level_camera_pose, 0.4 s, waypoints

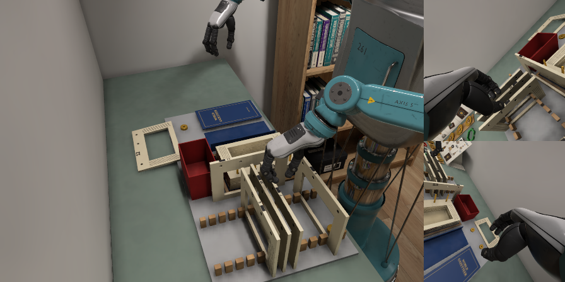R 7 436 979, 0 100 0, -76 0 -65, 45, tips 15 17 124, 24 77 125, 6 77 125. L 126 537 524, 0 100 0, 98 0 19, 17, tips 15 -31 124, 24 -62 126, 6 -63 125. Base. Camera 748, -3 64 77, 100 5 0
R502609495500600500424500435045t500500500i500500500m500500500 L531634381500600500598500519017t500500500i500500500m500500500 B500500500

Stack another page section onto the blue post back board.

R502609495500600500424500435046t499500500m500499500 L532646379500600500596500527017
